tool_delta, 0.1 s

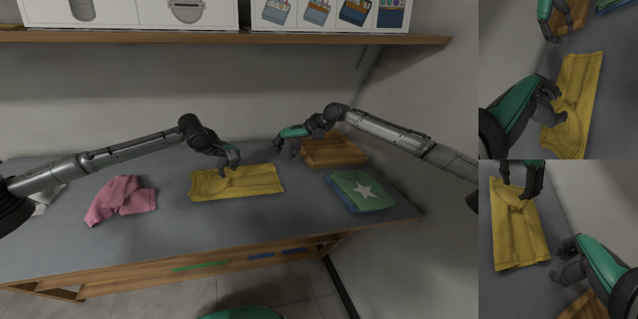R 181 392 463, -1 100 0, -83 -1 55, 35, tips 15 22 124, 21 72 125, 4 72 125, -12 72 122, -28 74 109. L -28 396 374, -3 100 -3, -62 -4 -78, 35, tips 15 -22 124, 21 -72 125, 4 -72 125, -13 -72 122, -28 -74 109. Base. Head -9 34. Camera 1284, 1 68 74, 100 -2 0

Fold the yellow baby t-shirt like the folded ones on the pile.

R498505500499501481501t500500500i500501500m500500500r500500500l500500500 L522492500500499519499t500500500i500500500m500500500r500500500l500499500 B500500500 E499500
